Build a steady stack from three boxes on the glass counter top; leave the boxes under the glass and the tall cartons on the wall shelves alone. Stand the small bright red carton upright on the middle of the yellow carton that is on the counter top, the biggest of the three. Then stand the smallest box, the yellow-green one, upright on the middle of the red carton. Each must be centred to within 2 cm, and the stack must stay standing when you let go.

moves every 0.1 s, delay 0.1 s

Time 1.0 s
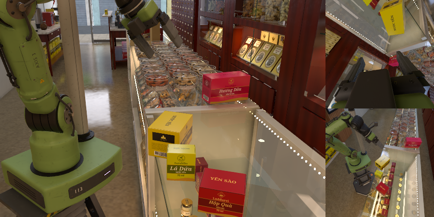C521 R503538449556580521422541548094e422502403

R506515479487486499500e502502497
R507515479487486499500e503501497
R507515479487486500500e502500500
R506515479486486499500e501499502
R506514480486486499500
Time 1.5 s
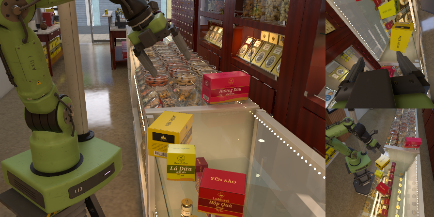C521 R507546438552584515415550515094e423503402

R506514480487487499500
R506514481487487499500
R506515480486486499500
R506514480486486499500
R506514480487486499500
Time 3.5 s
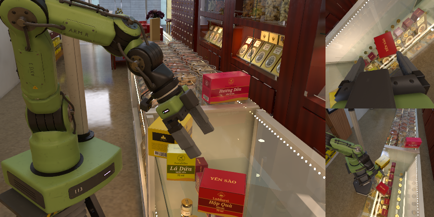C521 R525583396557580485465508407094e436507397

R505514485491491499500
R502508491495495500500
R500502497498498500500
hold
hold
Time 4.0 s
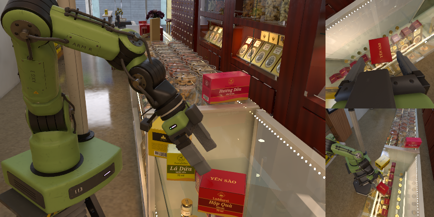C521 R527587392559579483473500404094e438509393

hold
hold
hold
R498498500
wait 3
R501502499
R504508498
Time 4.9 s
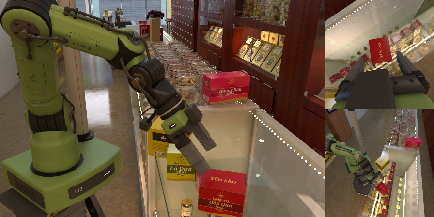C521 R527587392559579483473500404094e438510393

R510515496500501500500
R514521495
R516524495
R515523495
R513520497
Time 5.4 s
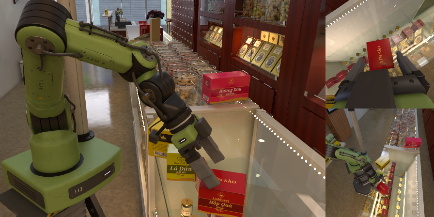C521 R533596390559579483472500404094e446516388

R511517497
R509514497
R507511497
R504507499
R502504499
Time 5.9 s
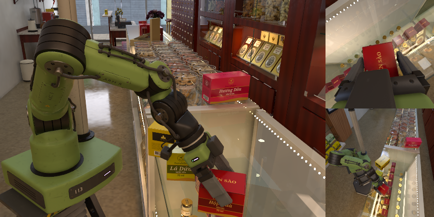C521 R539605388559579483472500404094e455524384

hold
hold
hold
R499499500500500500472
hold
hold
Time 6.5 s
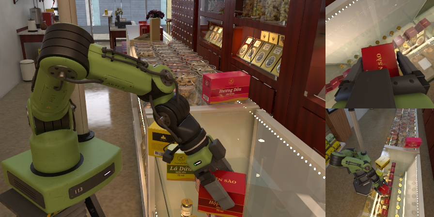C521 R540606388559579483472500404086e456525384

hold
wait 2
R498496500
R498490500
R499480500
R499471500500500499500
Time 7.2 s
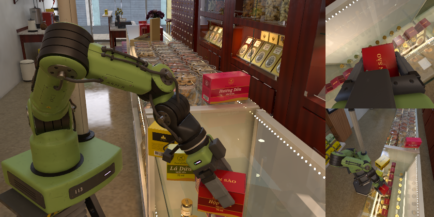C521 R540604388559579483472500404083e454523385

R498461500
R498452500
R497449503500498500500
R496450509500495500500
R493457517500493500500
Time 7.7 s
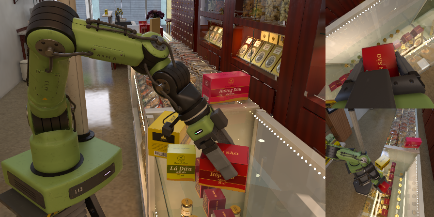C521 R539583389559579484474500403083e446513392

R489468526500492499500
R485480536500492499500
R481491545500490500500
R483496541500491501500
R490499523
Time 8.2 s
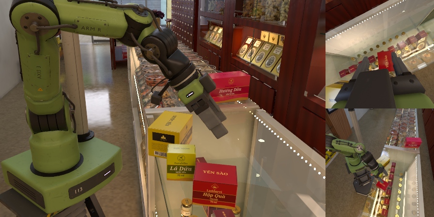C521 R533571406562579493489500401066e437506400

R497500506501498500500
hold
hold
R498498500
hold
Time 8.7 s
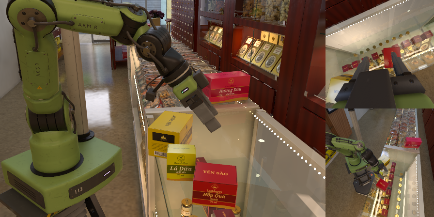C521 R532571409561579496492500400066e437506400

R498499500500500500528
R497502497
R494505493500501501500
R488512487500503503500
R483521482500505505500
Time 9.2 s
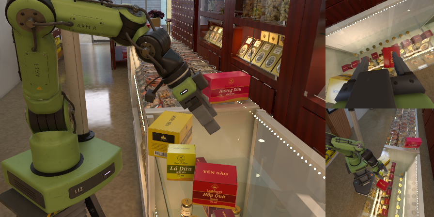C521 R531573408561579495492500400078e436506399

R482526480501506505500
R484528482501506505500
R488523487500505504500
R492516493500503503500
R495508497
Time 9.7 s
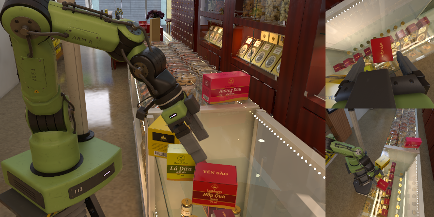C521 R524586399553584490482500402094e437509394

hold
R498499500
hold
hold
R501502500
R504506499
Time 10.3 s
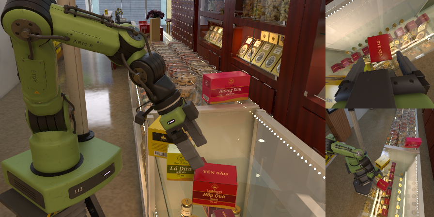C521 R523588399552585490481500402094e438509393

R508512498
R512519497
R515523497
R516524497
R514521497499500500500
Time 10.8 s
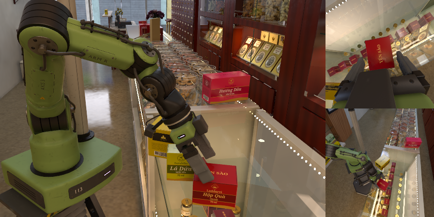C521 R529597397552585490481500402094e446515389

R512518498
R509514498
R507511498
R505508498
R503505499
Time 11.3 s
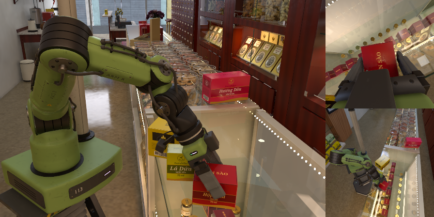C521 R536606396552585490481499402094e456523386

R501502500
hold
hold
R498498500500500500472
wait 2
R499499500
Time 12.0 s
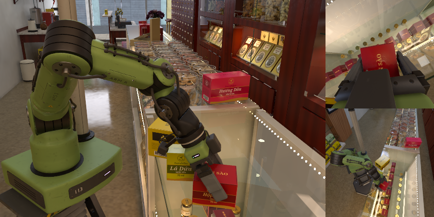C521 R536607396552585490482499402094e457524386

hold
hold
hold
R499495499
R499489500
R499478500
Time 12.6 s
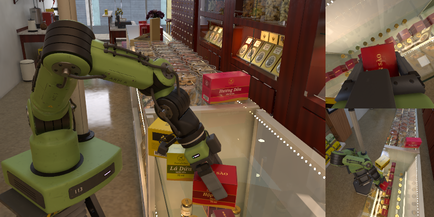C521 R536607396552585490482500402083e456524385

R498467500
R498457500
R498449501
R497448505500498500500
R495451511500495500500
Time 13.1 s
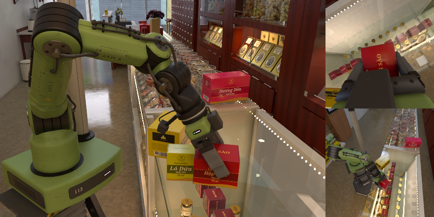C521 R536590396552585490482499402083e450515391

R491461521500492499500
R487472531500492499500
R482484542500491500500
R480492550501489500500
R478497555501488500500
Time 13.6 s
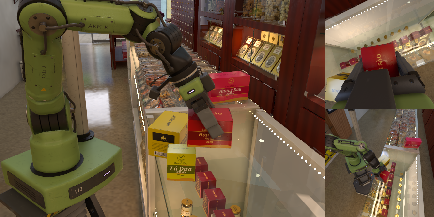C521 R531573409553585496494499400083e441507400

R477498556500488500500
R477499556500488500500
R477499556501488500500
R477501553501489501500
R478502549500491501500
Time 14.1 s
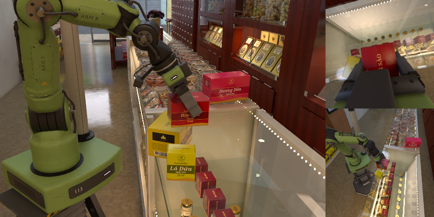C521 R519572440553585509517500401083e436502408

R482504543500493500500
R485505535500495500500e505497511
R489504525501497500500e505499508
R492503516
R494501508
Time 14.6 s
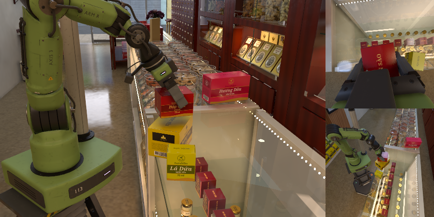C521 R512575458551585514526500403083e437500414

hold
hold
hold
R499502499
R499506500
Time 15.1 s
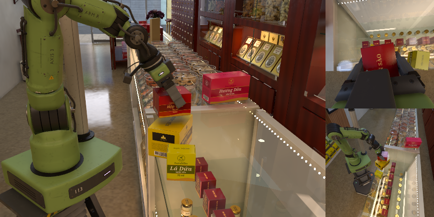C521 R511576460551585514526501403083e437500415

R499508500
R498509500499499499500
R498509499
R498508499
R498506499
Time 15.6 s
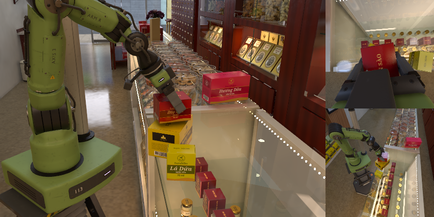C521 R511581461552585514527499404083e439500417

R499504500
R499502500
R498501500
hold
hold
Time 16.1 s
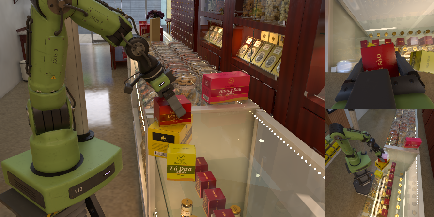C521 R511583460551585514527500404083e440500417

R498498500500500500500
hold
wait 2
R499499499500500500511
hold
hold
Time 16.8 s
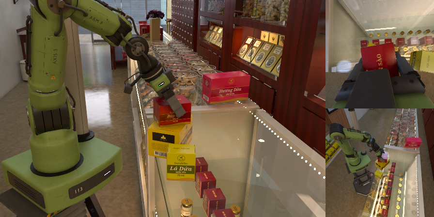C521 R511583461551585514527500404091e440500417

hold
hold
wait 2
R496496499
R492492498
R487485496
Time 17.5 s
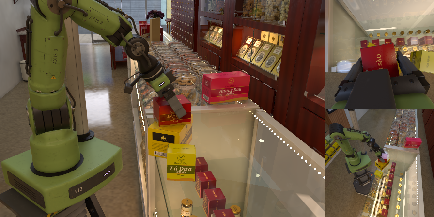C521 R511583460551585514527500404094e440500417

R482479495
R478471494
R475467492500501500500e481506474
R478468486500502500500e483507474
R485473480500503500478e485507479
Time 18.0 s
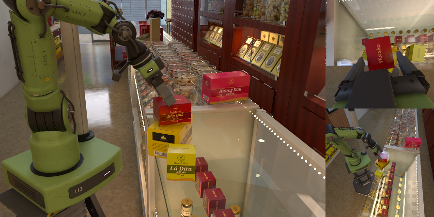C521 R502571458551585514527500404094e430501408

R496481472500505500500e487506485
R506489465500508500500e491505489
R514495456500511501500e494504492
R519500450500512500500e497503494
R519507452500512500500e501503495
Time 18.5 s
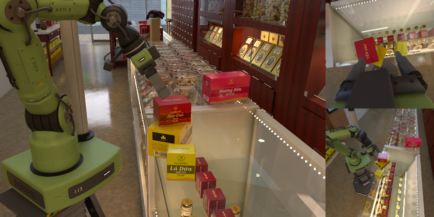C521 R502563442552585508515500401081e424504400

R517514458500511499500e505503495
R513523467499510499500e509504495
R510530474499509499500e512504495
R506535483500506500500e515505493
R503535490500503500500e516506492
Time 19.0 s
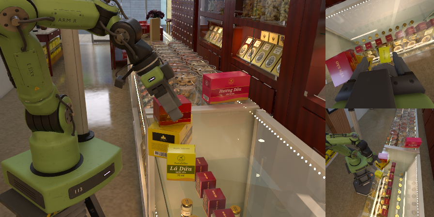C521 R511574421553585497495500400072e429506396

R501528495e514506493
R499519498e510505495
R499509500
hold
R498499501
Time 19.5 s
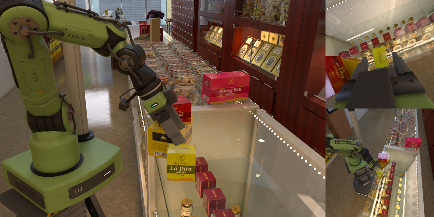C521 R512585419553585497494500400072e433508394

hold
R499499500
R500504501
R502510501
R505519501
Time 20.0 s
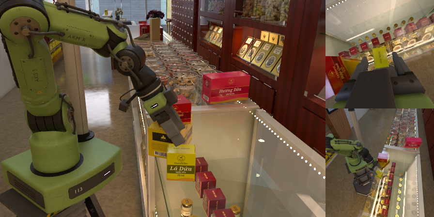C521 R512586419553585497494500400072e434508394

R506526500
R506527500
R505524500
R503519500
R502515500
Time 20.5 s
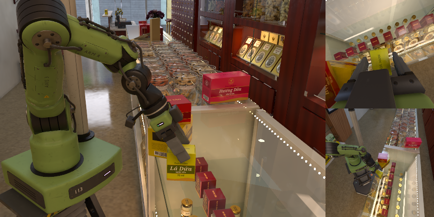C521 R516600419553585497494500400072e447514391

R501510500
R500506500
R499502499
hold
hold
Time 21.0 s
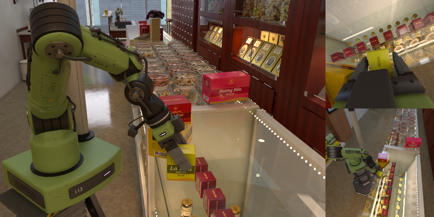C521 R517604419553585497494500400072e450516390

hold
R499499501500500500464
hold
hold
hold
hold
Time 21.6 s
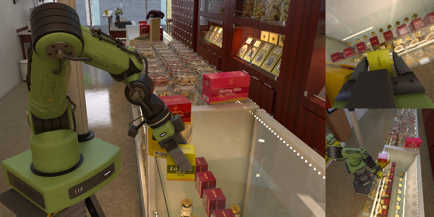C521 R517605419553585497494500400068e450517390

hold
hold
hold
R499496500
R499491500
R498483500
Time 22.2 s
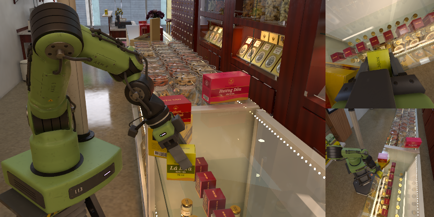C521 R517604419553585497494500400053e449516390

R498475501
R498465503500498499500
R497457507500496499500e474486508
R497452510500494500500
R497449513500493500500
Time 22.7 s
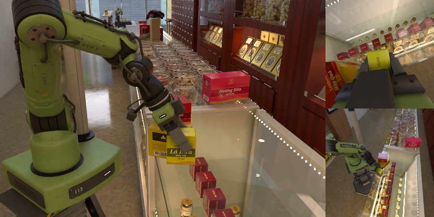C521 R516588421553585499498500400053e437509394

R497448517500492500500
R497448521500491500500e484491513
R496450525500491500500e490493513
R495454529500491500500e494492515
R494462533500492500500
